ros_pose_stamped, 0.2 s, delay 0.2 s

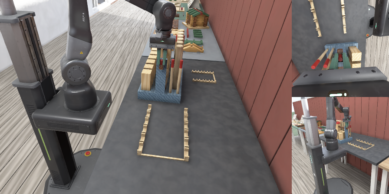R 422 138 1055, 0 0 -100, -100 4 0, 13. Base. Camera 479 -756 1454, -12 82 -56, 99 15 1
pose: {position: {x: 0.4220, y: 0.1378, z: 1.0553}, orientation: {x: 0.695, y: -0.719, z: -0.001, w: 0.000}}
gripper: {position: 0.0134}
base: {forward: 0.0000, left: 0.0000, turn_left: 0.000}

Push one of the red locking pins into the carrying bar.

pose: {position: {x: 0.4225, y: 0.1371, z: 1.0561}, orientation: {x: 0.695, y: -0.719, z: -0.001, w: 0.000}}
gripper: {position: 0.0264}
base: {forward: 0.0000, left: -0.0001, turn_left: 0.000}
